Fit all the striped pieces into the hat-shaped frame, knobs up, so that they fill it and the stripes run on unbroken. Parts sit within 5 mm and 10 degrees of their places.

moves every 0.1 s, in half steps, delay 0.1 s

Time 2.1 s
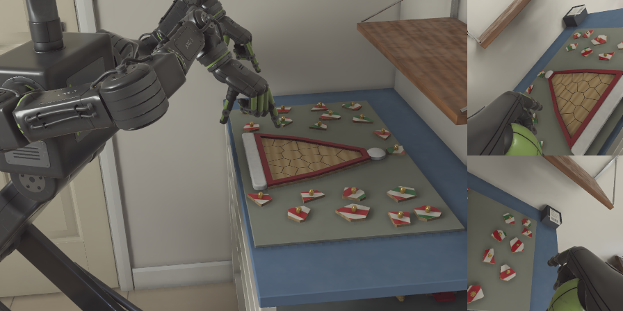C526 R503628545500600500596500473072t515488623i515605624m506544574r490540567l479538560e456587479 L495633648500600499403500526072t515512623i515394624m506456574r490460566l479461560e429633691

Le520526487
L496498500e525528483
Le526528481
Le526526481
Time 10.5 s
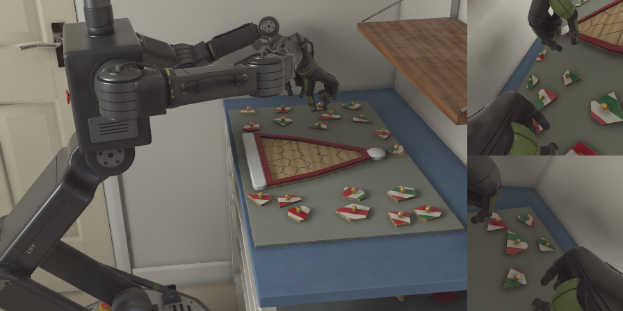C526 R554667662499600499585501552011t515528625i515565626m506544574r490540566l478539559e509613576 L540674705500600499416500555011t515472625i515435626m506457574r490460566l478461560e450644709

R499498521 L495496504500504500500
hold
hold
hold
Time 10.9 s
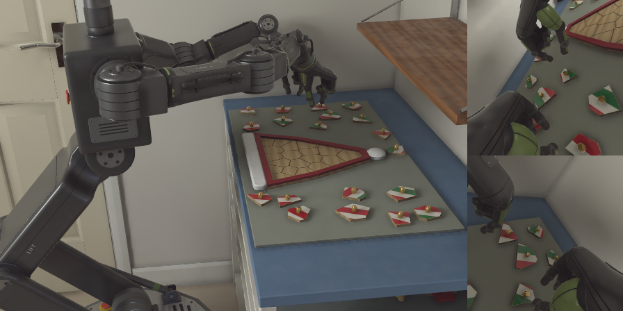C526 R553667669500600499582501557011t515528625i515565626m506544574r490540566l478539559e506614584 L539673707500600499418500558011t515472625i515435626m506457574r490460566l478461560e450643709

hold
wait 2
R497498493 L499496494
R498498492
hold
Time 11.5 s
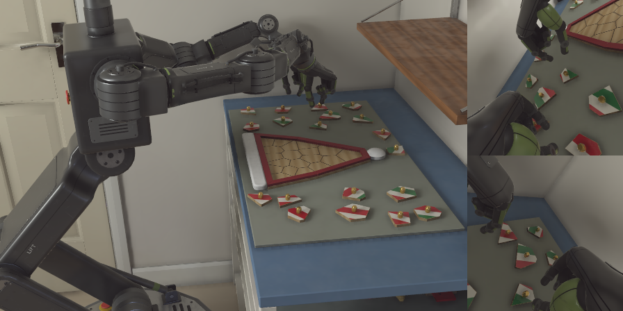C526 R553667669500600499582500557011t515528625i515565626m506544574r490540566l478539559e506614583 L539673707500600499418500557011t515472625i515435626m506457574r490460566l478461560e450643709

hold
hold
R498500499
R500504500
R502506501
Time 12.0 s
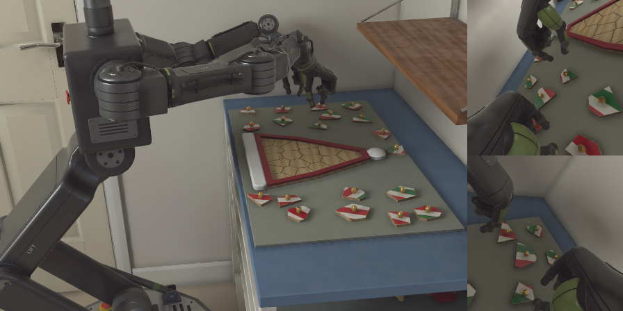C526 R554667669500600499582500557011t515528625i515565626m506544574r490540566l478539559e506614583 L539673706500600499418500558011t515472625i515435626m506457574r490460566l478461560e450643709

R504506500
R503508502
R503508499
R502508501
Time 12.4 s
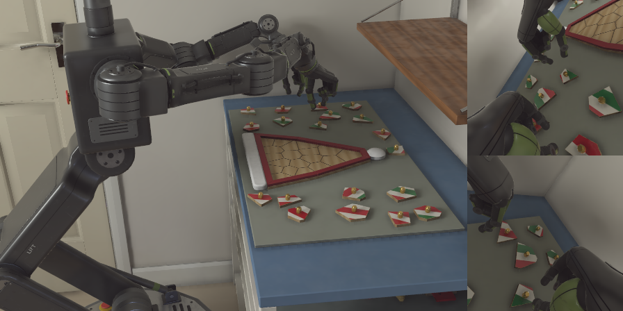C526 R555669670500600499582501557011t515528625i515565626m506544574r490540566l478539559e505615585 L539673706500600499418500558011t515472625i515435626m506457574r490460566l478461560e450643709

R504506500
R502506501
R503506499
R501508498
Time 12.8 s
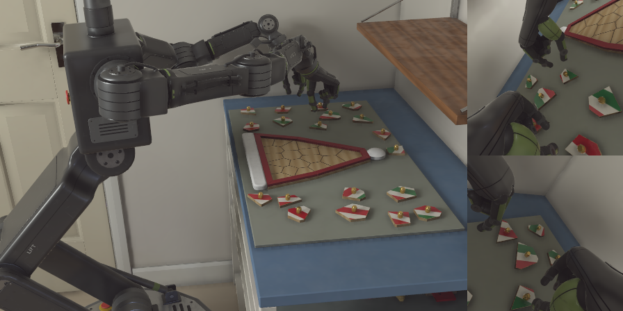C526 R556671670500600499582501557011t515528625i515565626m506544574r490540566l478539559e504617587 L539673706500600499418500558011t515472625i515435626m506457574r490460566l478461560e450643709

R498508496
R497510498
R497510498
R497508498
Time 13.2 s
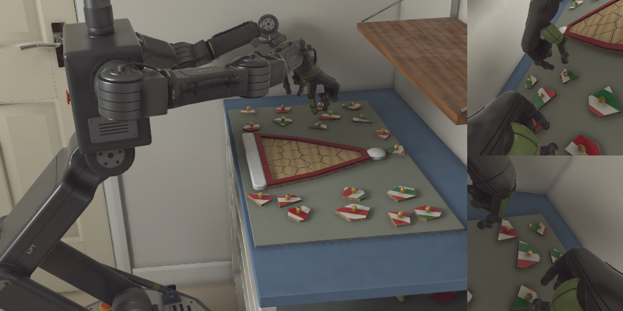C526 R556673671500600499582500557011t515528625i515565626m506544574r490540566l478539559e503618587 L539673706500600499418500558011t515472625i515435626m506457574r490460566l478461560e450643709

R498508496
R498508496
R498508496
R498508496
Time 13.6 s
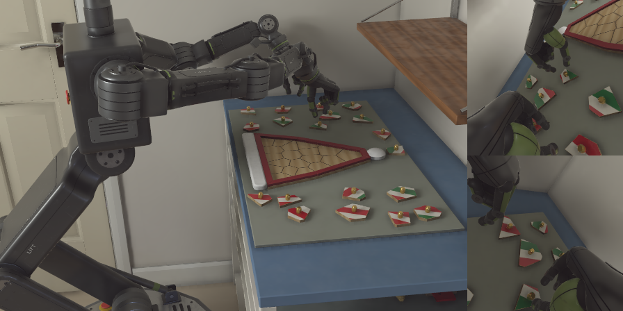C526 R556676671500600499582500557011t515528625i515565626m506544574r490540566l478539559e503620588 L539673706500600499418500558011t515472625i515435626m506457574r490460566l478461560e450643709

R498510496
R498508496
R498508496
R498508496
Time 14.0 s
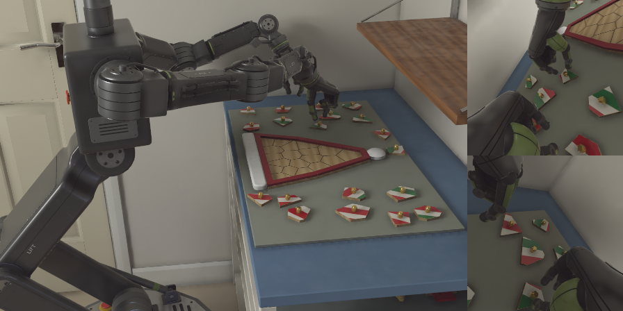C526 R556679671500600499582500557011t515528625i515565626m506544574r490540566l478539559e502621588 L539673706500600499418500558011t515472625i515435626m506457574r490460566l478461560e450643709

R497508498
R497508498
R498510496
R498510496
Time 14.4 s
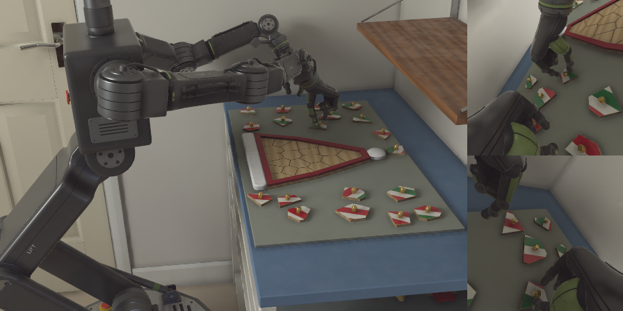C526 R556681671500600499582500557011t515528625i515565626m506544574r490540566l478539559e502622588 L539673706500600499418500558011t515472625i515435626m506457574r490460566l478461560e450643709

R498506496
R498504496
R498502496
R497502498
